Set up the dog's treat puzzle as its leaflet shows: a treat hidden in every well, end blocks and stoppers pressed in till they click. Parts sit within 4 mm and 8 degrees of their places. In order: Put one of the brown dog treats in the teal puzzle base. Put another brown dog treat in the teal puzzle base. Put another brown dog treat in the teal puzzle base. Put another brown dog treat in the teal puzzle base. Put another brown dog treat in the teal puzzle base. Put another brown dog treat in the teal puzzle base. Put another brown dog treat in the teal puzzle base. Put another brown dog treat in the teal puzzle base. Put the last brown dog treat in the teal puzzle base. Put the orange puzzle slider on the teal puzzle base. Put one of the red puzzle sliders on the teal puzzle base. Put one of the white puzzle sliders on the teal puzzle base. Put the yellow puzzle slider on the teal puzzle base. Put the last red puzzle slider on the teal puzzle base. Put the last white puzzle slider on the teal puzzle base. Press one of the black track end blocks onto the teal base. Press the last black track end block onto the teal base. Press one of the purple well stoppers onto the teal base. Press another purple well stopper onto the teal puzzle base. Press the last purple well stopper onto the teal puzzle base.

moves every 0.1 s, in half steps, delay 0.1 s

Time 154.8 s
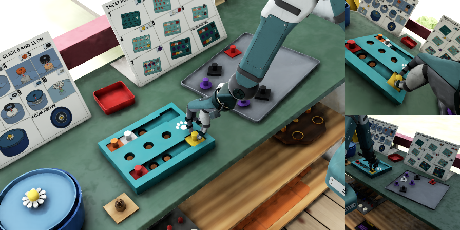C543 R496731473479596482431499573007t515532624i515563625m506544568e564602446

hold
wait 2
R491502491498500500500
R479502482496500502500
R464500473496500506500
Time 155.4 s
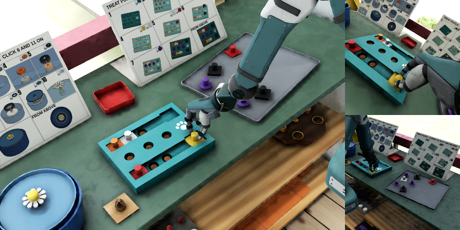C543 R495731472479596481431500573007t515532624i515563625m506544568e563603446

R452500467493500508500
R445502462493500510500
R443502458491500509500
R441502456491500509500
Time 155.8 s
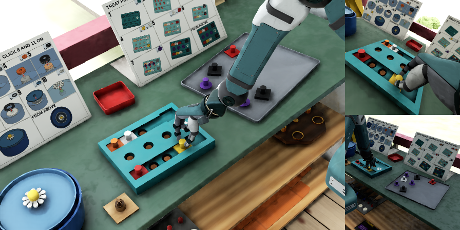C543 R484731464474593476431499573007t515531624i515563625m506544568e558606442

R441502456491500509500
R445502458491500509500
R451500462493500508500
R462500471496500506500
